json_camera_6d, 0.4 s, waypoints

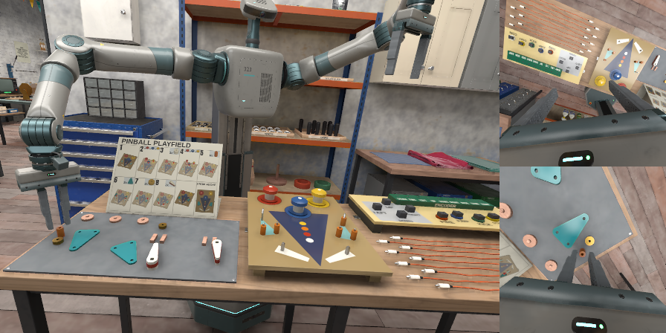R -547 158 709, -7 95 30, -66 18 -73, 29. L 485 -296 786, -7 95 30, -87 9 -48, 128. Base. Camera 452, 7 -95 -30
{"right": {"position": [-0.547, 0.158, 0.709], "rotation": [0.751, 0.250, -0.611, -0.656, 0.183, -0.732], "gripper": 0.029}, "left": {"position": [0.485, -0.296, 0.786], "rotation": [0.485, 0.299, -0.822, -0.872, 0.087, -0.482], "gripper": 0.128}, "base": [0.000, 0.000, 0.000]}

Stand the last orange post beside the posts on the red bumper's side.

{"right": {"position": [-0.548, 0.183, 0.718], "rotation": [0.746, 0.252, -0.617, -0.663, 0.182, -0.727], "gripper": 0.029}, "left": {"position": [0.485, -0.296, 0.786], "rotation": [0.485, 0.299, -0.822, -0.872, 0.086, -0.483], "gripper": 0.128}, "base": [0.000, 0.000, 0.000]}
